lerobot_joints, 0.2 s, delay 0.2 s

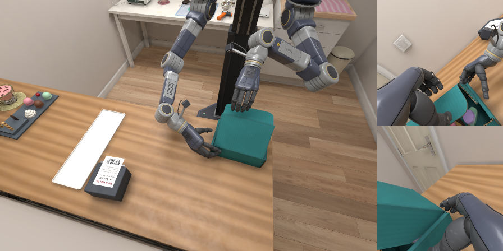R joints 19 57 -51 37 107 -66 -17, 619 -29 65, -39 75 -53, 89 46 0, 94, tips 15 -8 124, 21 101 126, 4 102 125, -12 103 122, -28 101 104. L joints 21 69 -69 109 24 -92 58, 529 27 213, 29 -2 -96, -95 13 -29, 47, tips 15 -16 124, 21 -78 125, 4 -78 125, -12 -78 121, -27 -80 109. Torso joints 590. Base. Camera 1022 -19 712, -57 -17 -81, -26 96 -1
{"right_j1.pos": 19.1, "right_j2.pos": 56.9, "right_j3.pos": -51.3, "right_j4.pos": 37.0, "right_j5.pos": 106.7, "right_j6.pos": -65.9, "right_j7.pos": -17.3, "right_grip.pos": 98, "right_thumb_x.pos": 15.3, "right_thumb_y.pos": -8.1, "right_thumb_z.pos": 124.0, "right_index_x.pos": 20.8, "right_index_y.pos": 101.2, "right_index_z.pos": 125.7, "right_middle_x.pos": 4.1, "right_middle_y.pos": 101.6, "right_middle_z.pos": 125.3, "right_ring_x.pos": -12.1, "right_ring_y.pos": 102.5, "right_ring_z.pos": 122.0, "right_little_x.pos": -28.1, "right_little_y.pos": 101.3, "right_little_z.pos": 103.9, "left_j1.pos": 21.5, "left_j2.pos": 69.0, "left_j3.pos": -68.9, "left_j4.pos": 108.6, "left_j5.pos": 24.5, "left_j6.pos": -92.3, "left_j7.pos": 58.1, "left_grip.pos": 49, "left_thumb_x.pos": 14.5, "left_thumb_y.pos": -15.9, "left_thumb_z.pos": 124.4, "left_index_x.pos": 20.7, "left_index_y.pos": -78.2, "left_index_z.pos": 124.9, "left_middle_x.pos": 3.9, "left_middle_y.pos": -77.8, "left_middle_z.pos": 125.1, "left_ring_x.pos": -12.5, "left_ring_y.pos": -78.0, "left_ring_z.pos": 121.5, "left_little_x.pos": -27.5, "left_little_y.pos": -80.3, "left_little_z.pos": 109.3, "t1.pos": 589.8, "forward.pos": 0.0, "left.pos": 0.0, "turn_left.pos": 0.0}

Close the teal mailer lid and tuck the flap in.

{"right_j1.pos": 19.2, "right_j2.pos": 56.9, "right_j3.pos": -51.4, "right_j4.pos": 37.3, "right_j5.pos": 106.6, "right_j6.pos": -65.9, "right_j7.pos": -17.2, "right_grip.pos": 98, "right_thumb_x.pos": 15.3, "right_thumb_y.pos": -8.0, "right_thumb_z.pos": 124.1, "right_index_x.pos": 20.7, "right_index_y.pos": 101.5, "right_index_z.pos": 125.8, "right_middle_x.pos": 4.1, "right_middle_y.pos": 101.3, "right_middle_z.pos": 125.3, "right_ring_x.pos": -12.1, "right_ring_y.pos": 102.5, "right_ring_z.pos": 122.1, "right_little_x.pos": -27.5, "right_little_y.pos": 101.8, "right_little_z.pos": 104.2, "left_j1.pos": 18.8, "left_j2.pos": 72.4, "left_j3.pos": -64.5, "left_j4.pos": 98.3, "left_j5.pos": 33.8, "left_j6.pos": -91.5, "left_j7.pos": 50.5, "left_grip.pos": 49, "left_thumb_x.pos": 14.6, "left_thumb_y.pos": -15.7, "left_thumb_z.pos": 124.4, "left_index_x.pos": 20.6, "left_index_y.pos": -78.6, "left_index_z.pos": 124.9, "left_middle_x.pos": 3.9, "left_middle_y.pos": -77.7, "left_middle_z.pos": 125.1, "left_ring_x.pos": -12.4, "left_ring_y.pos": -78.0, "left_ring_z.pos": 121.5, "left_little_x.pos": -27.2, "left_little_y.pos": -80.8, "left_little_z.pos": 109.3, "t1.pos": 589.9, "forward.pos": 0.1, "left.pos": -0.3, "turn_left.pos": 0.0}
